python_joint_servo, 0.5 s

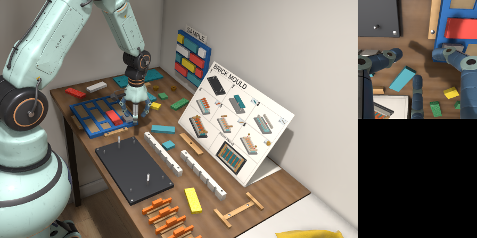R joints -17 29 118 -3 27 -42, 396 126 80, -1 1 -100, 48 88 0, 52, tips 0 -34 146, 29 17 146, -30 17 146. Torso joints 292. Base. Camera -111 -809 844, 50 64 -58, 83 -56 9
arm.servo_j([-0.290, 0.500, 2.063, -0.059, 0.470, -0.731])
arm.gripper.move(0.052)
arm.move_thumb(0.000, -0.034, 0.146)
arm.move_index(0.029, 0.017, 0.146)
arm.move_middle(-0.030, 0.017, 0.146)
torso.move(0.292)
base.move(0.000, 0.000, 0.000)

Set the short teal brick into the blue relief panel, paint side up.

arm.servo_j([-0.047, 0.560, 1.936, -0.020, 0.533, -1.036])
arm.gripper.move(0.053)
arm.move_index(0.030, 0.018, 0.146)
arm.move_middle(-0.029, 0.017, 0.146)
